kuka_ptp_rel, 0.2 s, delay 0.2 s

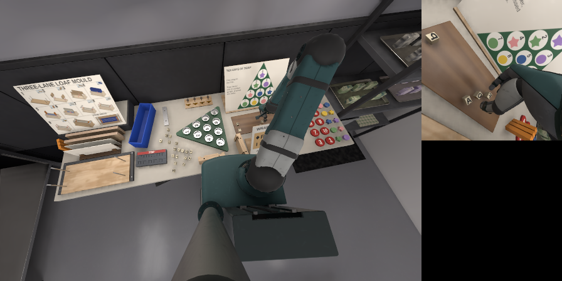R joints 25 50 119 -15 -38, 475 -207 75, -22 -31 -93, 96 9 -26, 21, tips 15 22 124, 15 72 126, 6 44 74. Torso joints 827. Base. Head -3 68. Camera -3 170 893, 37 -2 -93, -5 -100 0

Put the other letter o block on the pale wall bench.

PTP_REL {A1 0.25, A2 0.92, A3 -0.56, A4 -0.35, A5 -0.22}
